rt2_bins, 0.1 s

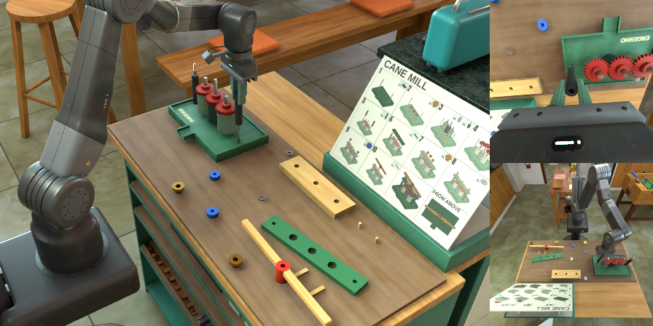R 611 144 189, 0 0 -100, 0 100 0, 22. Base. Camera -90 -961 1019, 43 65 -63, 84 -54 1

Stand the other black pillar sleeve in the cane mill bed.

0 128 128 117 128 128 128 255 128 128 128
